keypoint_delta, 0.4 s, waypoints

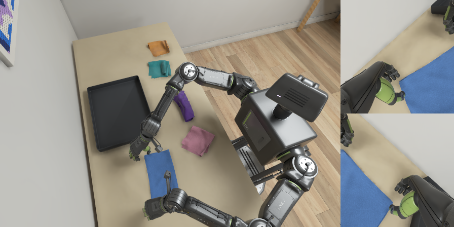R -134 1008 367, 14 99 0, -88 13 -45, 41, tips 15 19 124, 21 75 125, 4 75 125, -12 76 122, -28 78 109. L -57 1008 133, 10 99 8, 97 -11 20, 42, tips 15 -19 124, 21 -76 125, 4 -75 126, -13 -75 122, -28 -77 109. Base. Camera 1835, 0 85 52, 100 0 0

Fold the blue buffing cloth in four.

R499480499503500502495501498t500500500i500500500m500500500l500500500 L500480500498500500498499500t500500500i500501500m500500500r500500500l500500500 B500500500
